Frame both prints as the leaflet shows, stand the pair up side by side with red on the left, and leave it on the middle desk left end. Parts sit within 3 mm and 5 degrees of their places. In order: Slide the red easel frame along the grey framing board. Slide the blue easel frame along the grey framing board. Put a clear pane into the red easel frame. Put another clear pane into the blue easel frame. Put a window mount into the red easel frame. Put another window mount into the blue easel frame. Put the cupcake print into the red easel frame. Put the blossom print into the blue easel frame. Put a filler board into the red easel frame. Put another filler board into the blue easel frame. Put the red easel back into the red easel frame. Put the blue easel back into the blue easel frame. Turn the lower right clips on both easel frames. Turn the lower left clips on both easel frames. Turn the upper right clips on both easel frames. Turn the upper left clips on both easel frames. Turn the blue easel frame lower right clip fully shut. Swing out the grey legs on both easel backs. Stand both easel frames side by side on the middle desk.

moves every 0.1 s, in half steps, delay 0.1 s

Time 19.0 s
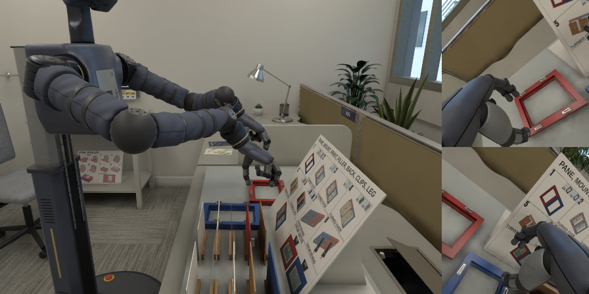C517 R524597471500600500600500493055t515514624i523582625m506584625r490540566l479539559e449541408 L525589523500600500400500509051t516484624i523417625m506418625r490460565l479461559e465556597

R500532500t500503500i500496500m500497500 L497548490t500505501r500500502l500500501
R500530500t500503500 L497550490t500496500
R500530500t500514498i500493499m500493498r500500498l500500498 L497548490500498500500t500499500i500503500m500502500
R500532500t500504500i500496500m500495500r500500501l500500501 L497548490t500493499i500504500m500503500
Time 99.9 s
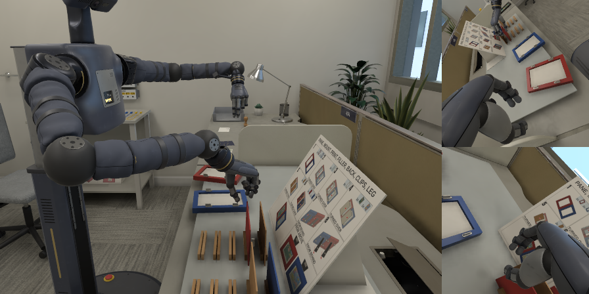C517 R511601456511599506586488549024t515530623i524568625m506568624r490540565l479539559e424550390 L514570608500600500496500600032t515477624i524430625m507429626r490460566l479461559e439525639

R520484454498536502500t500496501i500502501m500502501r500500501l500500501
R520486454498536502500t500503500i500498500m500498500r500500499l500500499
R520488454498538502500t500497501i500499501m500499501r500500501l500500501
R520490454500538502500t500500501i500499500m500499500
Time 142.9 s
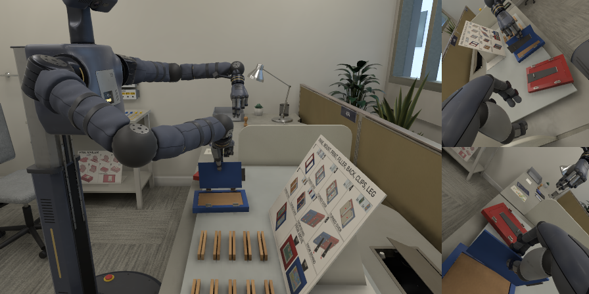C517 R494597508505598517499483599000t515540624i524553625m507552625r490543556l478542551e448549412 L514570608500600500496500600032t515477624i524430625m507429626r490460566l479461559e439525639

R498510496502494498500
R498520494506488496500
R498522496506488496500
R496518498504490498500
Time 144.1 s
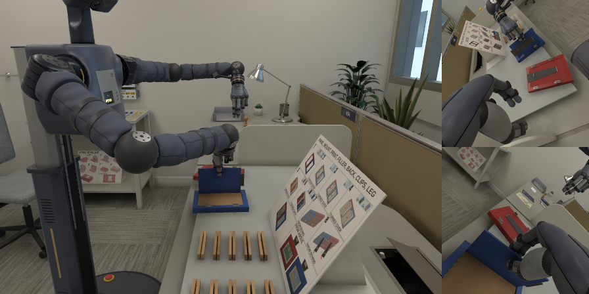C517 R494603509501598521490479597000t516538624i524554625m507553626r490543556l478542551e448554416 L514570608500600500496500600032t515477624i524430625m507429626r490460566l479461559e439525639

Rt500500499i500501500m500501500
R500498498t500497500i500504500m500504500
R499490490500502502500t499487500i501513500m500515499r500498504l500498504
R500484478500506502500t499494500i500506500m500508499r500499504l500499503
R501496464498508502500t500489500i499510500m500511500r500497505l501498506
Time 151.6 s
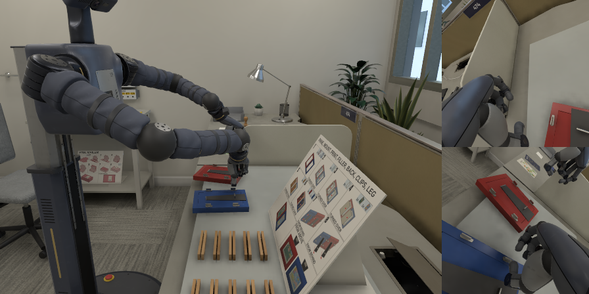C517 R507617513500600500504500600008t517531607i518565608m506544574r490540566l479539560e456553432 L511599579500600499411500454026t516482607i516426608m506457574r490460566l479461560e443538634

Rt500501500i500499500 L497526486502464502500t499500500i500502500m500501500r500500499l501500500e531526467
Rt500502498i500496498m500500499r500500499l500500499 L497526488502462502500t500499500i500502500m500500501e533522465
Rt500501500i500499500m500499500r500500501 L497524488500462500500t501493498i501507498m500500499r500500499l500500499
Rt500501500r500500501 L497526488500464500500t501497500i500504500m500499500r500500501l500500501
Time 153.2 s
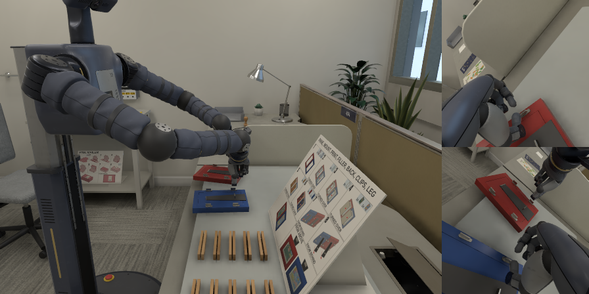C517 R507617513500600500504500600006t517532607i518562608m506543574r490540566l478539559e456553433 L510617571500600500462500407003t518467606i518440607m506457574r490460565l479461559e456555613

R498528502t500502500i500498500 L502526498500498502500t500500501i500501501
R498530500498500500500t500505500i500495500 L502530498t500496501i501504501
R500522500 L502524500500498500500
R500512500i501495500m500501500 L500514500t500496500i501505500
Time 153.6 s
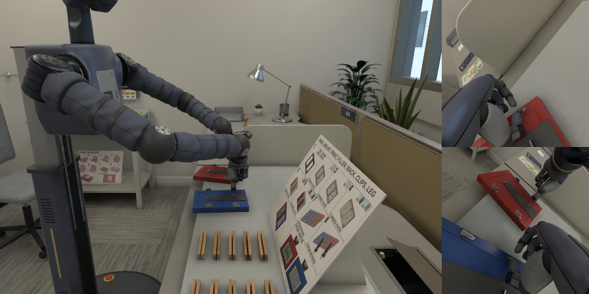C517 R507621514500600500504500600003t517534607i518561608m506543574r490540566l478539559e456555434 L510621570499600500463500407002t518466606i518441608m506457574r490460566l478461560e456557612

R500506500i501495500 Li500505500
Rt500501500i501495500 Li500505500
Rt500496500i500495500 Lt500498500i499500500
Rt501502498i501496498m500500499r500500499 Lt500497500
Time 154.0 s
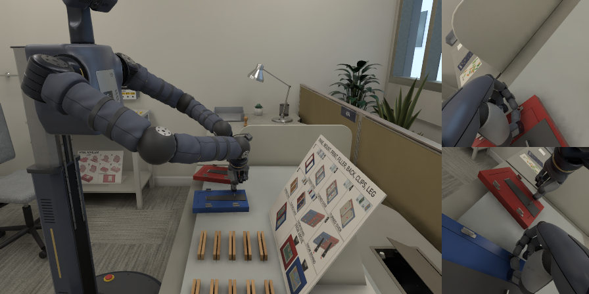C517 R507623514500600500504500600000t517537607i519554608m506544574r490540566l478539559e455556435 L510623570500600500464500407000t518462606i519446608m506457574r490460566l478461560e456558611

Rt502511493i502490492m500500497r500500497l501500498 Lt500496500
Rt503520488i504484487 Lt501494496i502508496m500500499r500500499l501500499
Rt503521486i504482485m500500497r500500497l501501497 Lt502486490i504516490m500500497r500500497l501500497
Rt501513492i502488491m500500499r500500499l500500499 Lt501491494i502510494m500500498r500500498l500500499
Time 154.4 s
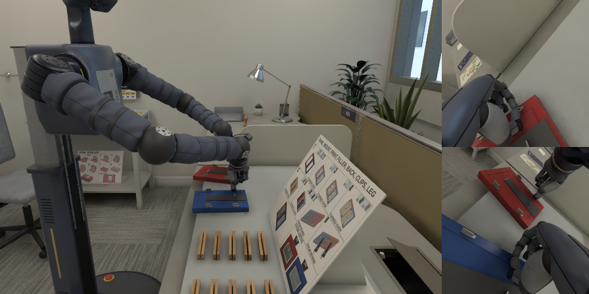C517 R507623514500600500504500600000t518538605i519552607m506544572r490540564l479539557e455556435 L510623570500600500464500407000t518460606i520446608m506457574r490460566l479461559e456558611

R500498500t501502499i501498499m500500501r500500501l500500501e504492498 L500498500t500498499i500500499m500500501r500500501l500500501
Rt500498500i500501500m500500502r500500502 Lt500501500i500497500e504492502
R500496500t500496501i500503500 L500496500t500503500i499495500
Rt500495501i500504500l500500501 Lt500505500i499495500
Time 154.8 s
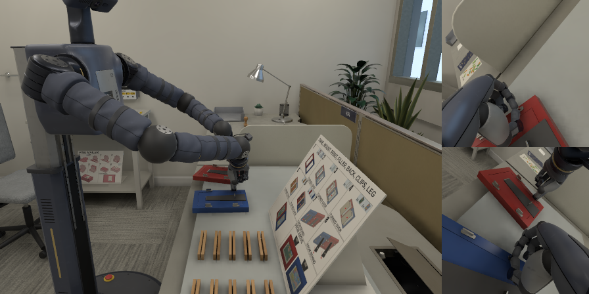C517 R507623514500600500504500600000t518538605i520552607m506544572r490540565l479539558e456555435 L510623570500600500464500407000t518461606i519445608m506457574r490460566l479461559e456557611

Rt500494501i499508500 L498498500t500507500i499493500
R500496498t500497500i499507500m500500501r500500501l500500501 L500496500
R500490498 L500490500
R500488500i499503500m500500501 L500488500
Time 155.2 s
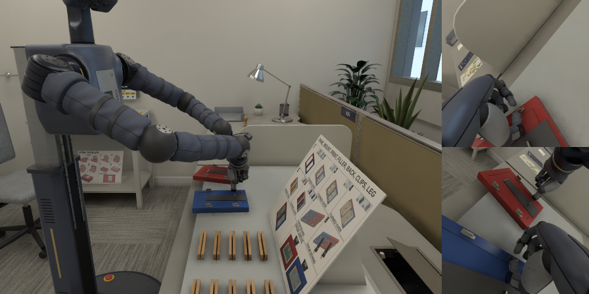C517 R507622514500600500504500600005t518532606i519560607m506544573r490540565l479539559e456555434 L510622570500600500464500407005t518468606i518438608m506457574r490460566l479461560e457557611

Rm500500501l500500501
hold
hold
R500498500i500500501
Rt500504501i500497501 L500502500t500496500i501504500
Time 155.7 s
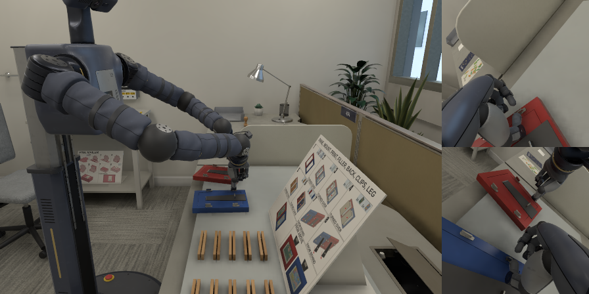C517 R507621514500600500504500600006t518532606i518562607m506544574r490540566l478539560e456554434 L510621570500600500464500407006t518468606i518438608m506457574r490460566l479461560e457556612

R500506500i500496501 L500510500t500495500i501505500
R498514500i500495500 L498514500i500505500
R498512500t500502500i501494500 L498510500i500505500
Ri501494500 L500504498i500505500
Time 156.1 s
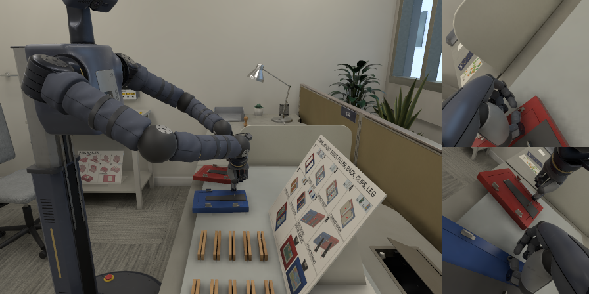C517 R507622514500600500504500600000t518536607i518558608m506544574r490540566l478539560e456555434 L510623570500600500464500407000t518464606i519442608m506457574r490460566l479461560e456557611

Rt500501500i501494500 Lt500499500i501505500
Rt499502500i500496499 Lt500498500i501505500
Rt500503500 Lt500497500i500501500
R500502500t500504499 L500502500t500496500
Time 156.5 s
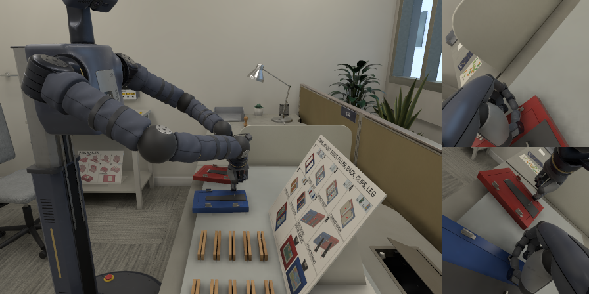C517 R507622514500600500504500600000t517538607i519552608m506544574r490540566l478539560e456555435 L510623570500600500464500407000t518462607i519447609m506457574r490460566l479461560e456557611

R500512500t501503497i501496497 L500512500t500497498i500505497
R500522500500504500500m500500499r500501499l501500499 L498522500500508500500t502488492i503514491m500500497r500500498l500499498
R500522498500532500500m500500498r500501498l501500498 L500520500498544500500t503481486i505520485r500500497l501500497
R500516496500560500500t500504499i501495498m500500497e483508461 L500518498498584502500t503478484i505521484m500500497
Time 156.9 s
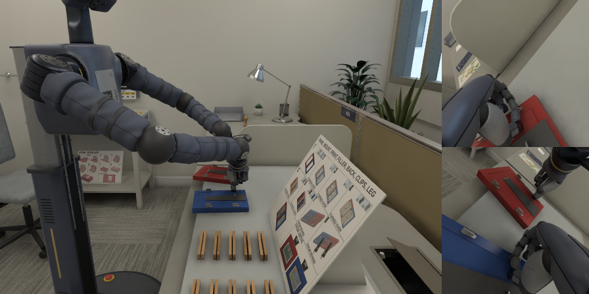C517 R507624514500600500508500600000t518538605i519552607m506544574r490540565l479539559e455556435 L510624570501600500459500409000t518461606i519447607m507457573r490460565l478461559e456557611

R498512494500570502500r500500498l500500498e479516462 L498516498500604502500i505521485m500500497r500500497l501499497
R497514492500568502500t501506498i501494498m500500498r500500498e478520472 L498516498500608502500m500500497r500500497l501499498
R497514492498570502500e474528482 L498516498500610502500m500500497l501500498
R495514492498574500500t504508497i501492496m500500498l500500499e471540494 L496516500500610502500i505521484m500500497r500500497l500500498
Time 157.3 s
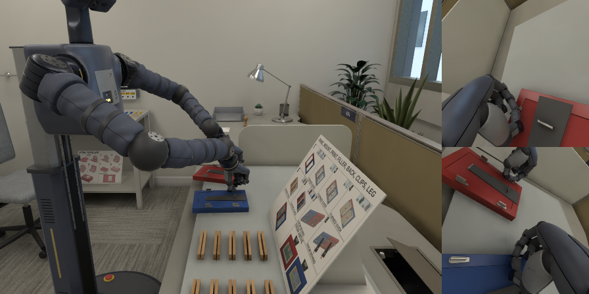C517 R506624513500600500553500585000t515537606i520553607m506544571r490541563l479539557e452558428 L510624570501600499408500460000t518462606i519448607m507456569r490460561l479460555e449550624

R495514492500582500500e467552509 L496518500500606502500
R495514492500588500500t505509496i500490495r499501499l500501499e466556525 L496518502500602502500m500500497r500499497l500500498
R496514494500586500500e475550538 L496518502500588502500m500500497l500499498
R496514496498582502500t505510495i499490494m500500499r500500499l500501499e488536547 L496518502500574502500
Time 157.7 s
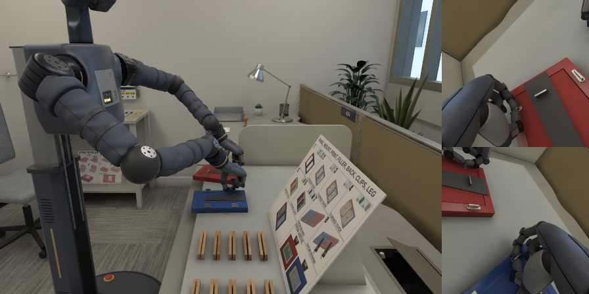C517 R506624512501600500591499540000t513537606i523552607m506544569r490541562l479540556e446567430 L510624569500600499406500533000t518462605i519448607m507456566r490460558l479460553e443539633

R494514500498580502500e493532559 L498516504500558500500m500499498r500499498
R496514500498588500500t507511495i498490495r500500499e490532575 L500516504502532500500
R496512498498584500500e490528577 L498516504502506502500m500499498r499499499l500499499
R496512496498552502500t510511495i501490495m500500499r500501499l501500499 L496516504502476502500
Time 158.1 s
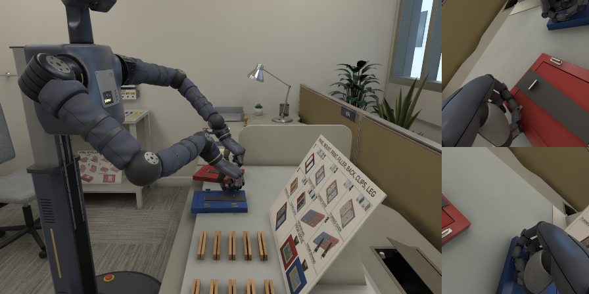C517 R505624512501600501598499482000t509539604i520550606m506544568r490541561l478541555e444573442 L510624569500600499421501561000t519463606i519447607m507455564r490459557l478459552e446532634

R498510498498512502500t510512494i502490494 L498510504502458502500t501484490i503515490r500499500
R498508498498478502500 L502502504502462502500t501496498i501504498m500500501r501500500l500501500
R500502498500460500500t510512495i502492495r500500499 L506494503502478502500t501502500i500499500
R504492496500462500500t510506498i500499498m500500502r500499501l500500501 L506492503500490500500t500503500i499497500l500501501
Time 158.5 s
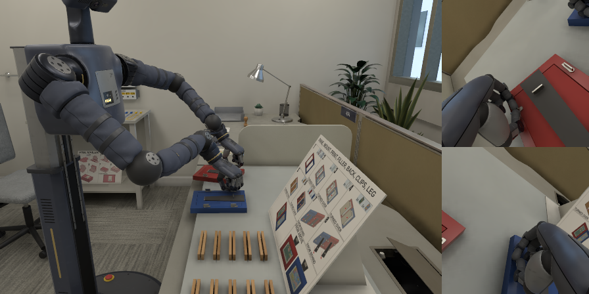C517 R505624512500600500598500479000t508540604i520546605m507544567r490542560l479541555e444575446 L510624570499600500409500540000t519462606i520448607m507455563r491458556l478459551e443537634

R504486496500476500500t508498501i498510502m500500505r500498503l501498503 L502494500t500505500i499495500
R502488500500488500500t508492503i498515503r500499505l500498503 Lt500506501i499492500m500501501r500501501
Rt508491503i498516503m500500505r500500505l500498503 L498496500t499504500i499493500m500502504r499501504l500500503
Rt505493501r500500502l500500502 L500486500m500502507l501501503
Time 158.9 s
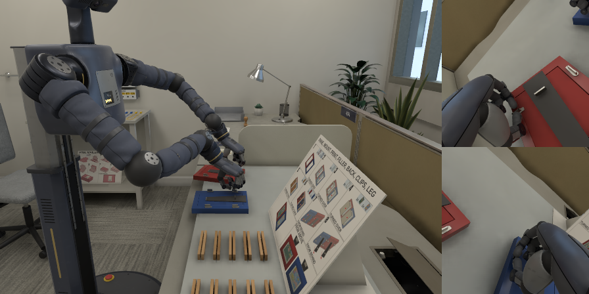C517 R505622512500600500600500494000t515536606i519557607m507544572r490540564l479539557e444573440 L510623570500600499408500538004t519468606i518442607m507456564r491459557l478459552e443537634

R502496500t502497500i499503500r500500501 L500476494500510500500t499500500m500501507r499501507
R502488500t501500500l500501501 L492478475500538500500i500499501m499499506l501502503e512472499
R500480498i500499500 L484482455500562500500m499499504r500500504l501501503e533456487
R499480488500516500500 L486486453500566500500r500500502l501501503e541456481
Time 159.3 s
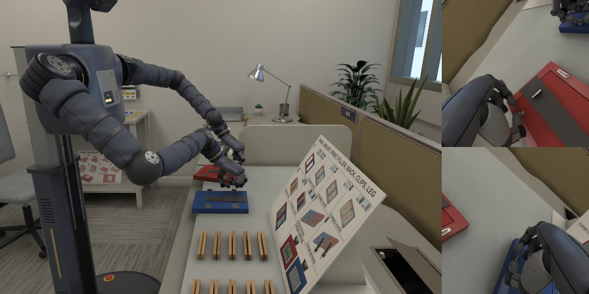C517 R506621512500600500600500494007t518531607i518563608m507543574r491540566l479539559e445573440 L509619566499600500416500554005t518468606i518438608m506457572r490460564l479461556e443534635

R500486476500536500500e501502508 L491490459500560500500r500500502
R500490470500546500500e499504514 L489494463500558500500m500500501r500500501l500500502
R499492466500550500500e497506516 L489494463500558500500e520508480
R499492460500560500500e496510524 L486496455500566500500e512544481
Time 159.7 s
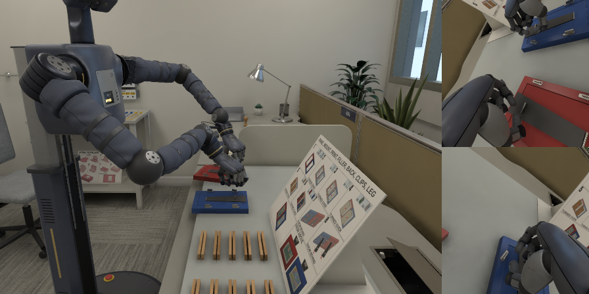C517 R506618507500600500595500469006t518532607i518562608m507543574r491540566l479539559e445573441 L507617558500600500447499585006t518468606i518438608m506457574r490460566l479461559e451526630

R500492454500570500500e496510530 L482498447498574500500e514560475
R502492448498580500500e499508536 L481500445498580500500
R501496442498586500500e499506540 L481502445498580500500
R499498442500586500500e520482522 L484504449498574500500
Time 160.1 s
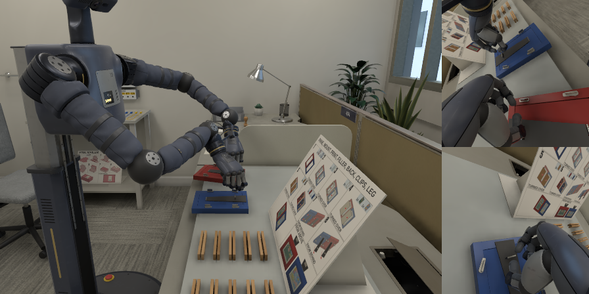C517 R506616497500600500566500425006t517532607i518562608m507543574r491540566l479539559e444575447 L504616547499600500499500600006t518468606i518438608m506457574r490460566l479461559e456536625

R500502452500572500500e553436488 L491502469500548500500
R501500462498554500500e560422477 L497502488
R501500464498546500500e545436484 L500500500500502498500
R500502470500542502500e529454492
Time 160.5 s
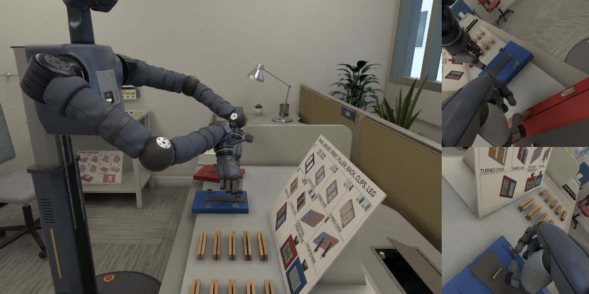C517 R506616487500600500523500403006t517532607i518562608m507543574r491540566l479539559e452565447 L502617541499600500527500596006t518468606i518438608m506457574r490460566l479461559e462539616

R500500480500530502500e516472497
Re506488500
hold
hold
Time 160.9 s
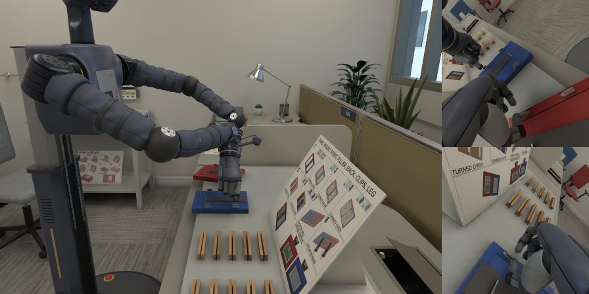C517 R506616484500600500506500400006t517532607i518562608m507543574r491540566l479539559e456559446 L502617541500600499527501596006t518468606i518438608m506457574r490460566l479461559e462539617

R499518490500506500500 L498518504500502500500
R499534482500510500500t500504499i500496500 L497532506502504500500t499496500i500505500
R499534486500508500500i500495500 L496532502502504502500t500495500
R500522494t500504500i501495500 L500522500i501506500
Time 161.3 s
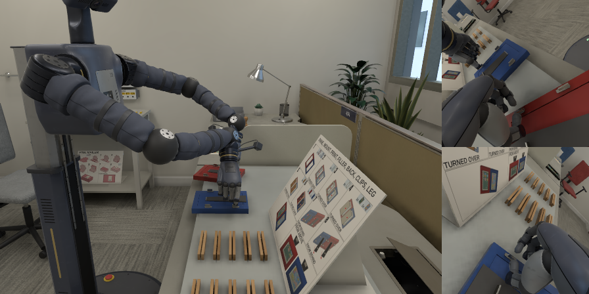C517 R506621481500600500502500400004t517533606i518561608m507543574r491540566l479539559e455560446 L501621542500600500528500596003t517467606i518440608m506457574r490460566l479461559e462541616

R500512500i501495500 Li501506500
Ri501495500 Lt500499500i501506499
Rt500502500i500495500 L500500500t500499500i500503499
Rt500502500i499500500 Lt500498500i500500499
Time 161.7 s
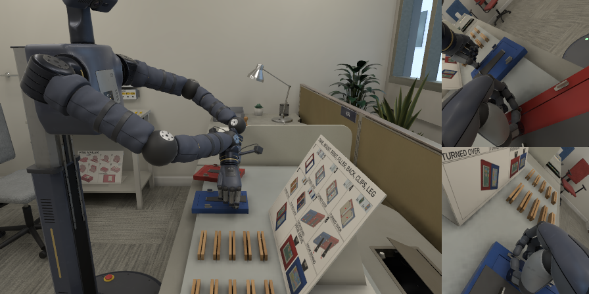C517 R506623481500600500501500400000t517536607i519555608m507543574r491540566l479539559e455562447 L501623542499600500529500596000t518463606i519446608m506457574r490460566l479461559e462542615

Rt500503500i500501500 Lt500497500
R500502500t500504500 L500502500t500496500
R500512500t500505500 L500510500t500497498i500504498
R500520500500494500500t501504497i501495497 L498520500500494500500t501488492i502513492m500500497r500499498l500499498
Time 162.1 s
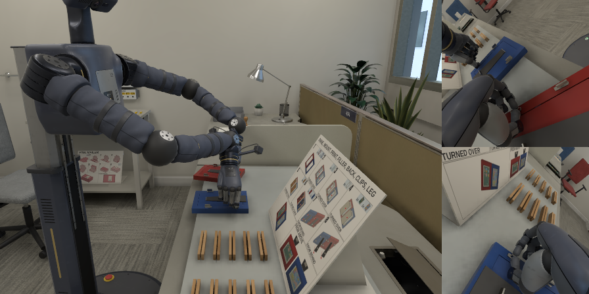C517 R506623481500600500501500400000t517539607i519555608m507544574r491540566l479539559e455562447 L502624542499600500529500596000t518461607i519445608m506457574r490460566l479461559e462542615

R500518498502462500500t502512492i502487493m500500497r499500498l500500498 L498520502500460500500t503481486i504519486r500500497l501500497
R500518498500426500500t503518486i504480487r500500497e495494438 L500518506502424500500t504479485i505520486m500500497l501499497e475478540
R500516500500412502500t503522485i504479486m500500497l501500497e494486428 L499516508502418500500m500500497r500500497l501499497e483466538
R500516500500416504500m500500497r500500497e492482430 L498516506500432502500i504520487m500500497r500500497e492466523
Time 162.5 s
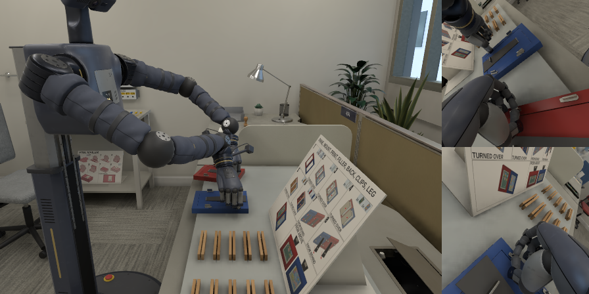C517 R506624481502600500535499406000t518540605i519554607m507544572r490540563l478539558e454561441 L502624542500600500494500600000t517461605i519447606m506457571r490460563l479461556e459541619

R498516500500416504500m500500497r500500497l501501498e490480431 L498518506500444502500m500500497l500500498e495478514
R498518498498410502500m500500497l501500498e488474425 L497518506500450502500m500500497r500500497l500500498e485500513
R498518498498404502500m500500497r500500497l500500498e484468425 L494518504500450502500e475524518
R498518498498406504500e482466427 L494518504502446502500m500500497r500499497l500499498e459552519
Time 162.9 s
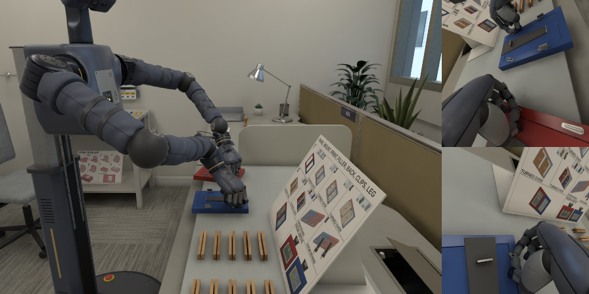C517 R506624482502600500583499445000t518540605i519554607m507544568r490540561l479540555e453556427 L502624543500600500455501590000t517461605i519447606m506456567r490460560l479460554e457535623

R498518498498410504500t504522484m500500497r500501497l500500498e481468435 L492518505502440502500e453568516
R498518496500414502500e483466445 L492518505502430502500t504479485i505520485m500500497r500499498l500499498e454572508
R500518496500414502500m500500497l500501498e488460453 L495518506502418502500e463570495
R500518496498428502500 L495518506502408502500e476568480
